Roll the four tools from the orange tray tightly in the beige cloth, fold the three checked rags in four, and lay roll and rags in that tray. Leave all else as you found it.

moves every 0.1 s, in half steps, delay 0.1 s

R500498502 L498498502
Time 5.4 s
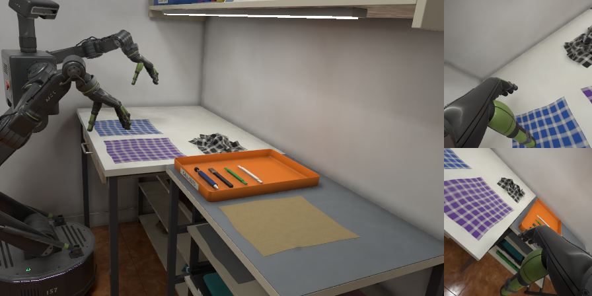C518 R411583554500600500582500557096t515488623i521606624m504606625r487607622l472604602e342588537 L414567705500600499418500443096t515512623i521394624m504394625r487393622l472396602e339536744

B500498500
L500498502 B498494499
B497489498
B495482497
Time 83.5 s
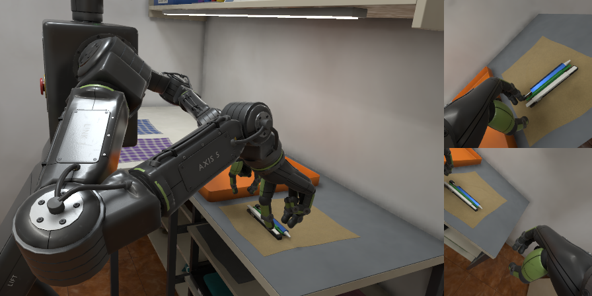C518 R534583407500600500587501550029t515525624i523569625m506569625r490540565l479539559e466552339 L524607501500600500405500469032t515476625i524430626m506430626r490460566l478461559e465549562

R515540575500496498500e582462499 L481504512500504500500
R514538568500496498500e580474509 L484504509
R513538564e565516528 L485506505500502500500
R511540564500498500500e549558546 L485508503500502500500
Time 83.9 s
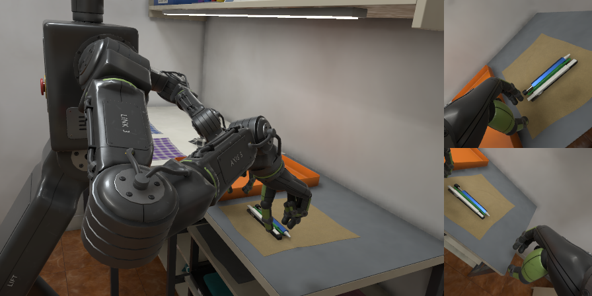C518 R536591421500600500585500553031t515523624i523570625m506570625r490540566l479539559e479547340 L521608503500600500404500471032t515476625i524430626m506430626r490460566l478461559e463548564

R509540570500496500500 L487508503
R509540572500494500500 L485508505500502500500
R509540572500494498500 L485508505
R508542569 L485508505500502500500
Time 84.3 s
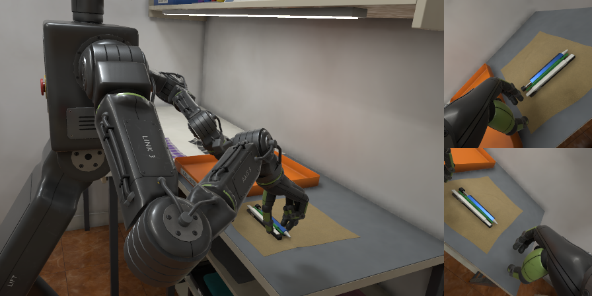C518 R539600436500600500583500555031t515523624i523570625m506570625r490540566l479539559e488561351 L519611503500600500404500472032t515476625i524430626m506430626r490460566l478461559e461549565

R504540564500496500500 L487508503
R503538554498496500500 L489508502500502500500
R501536543 L492508500
R498534528500498498500 L494508501
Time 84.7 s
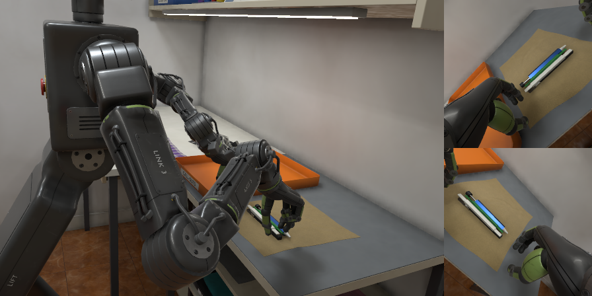C518 R541609449500600499582501557031t515523624i523570625m506570625r490540566l479539559e492574365 L517613504500600500404500474032t515476625i524430626m506430626r490460566l478461559e460550566

R497528516 L496506501
R496520507 L496504499
R495510505
R497504503
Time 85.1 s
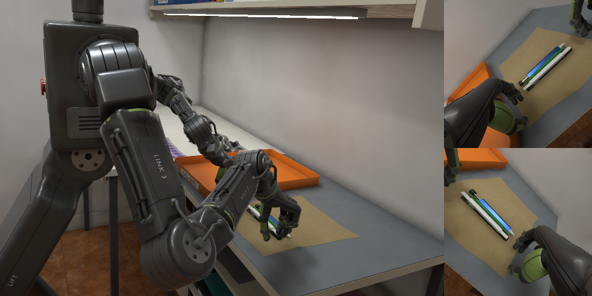C518 R540614452500600500582500558031t515523624i523570625m506570625r490540566l479539559e490578369 L516614504500600500404500474032t515476625i524430626m506430626r490460566l478461559e459551566

R498500502
hold
L498498502
hold
R498496500
R496494499
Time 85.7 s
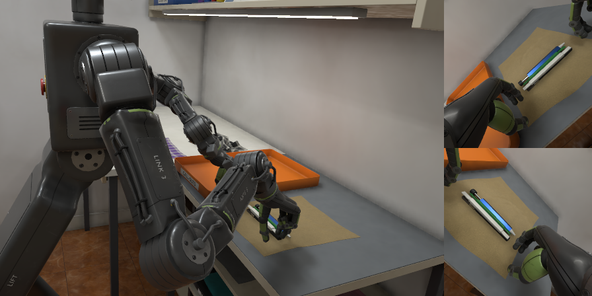C518 R540615452500600500582500558031t515523624i523570625m506570625r490540566l479539559e490578369 L516614504500600500404500474032t515476625i524430626m506430626r490460566l478461559e459551566

hold
hold
R498498502
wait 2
R498500502 L498502500
R496504501 L500504500
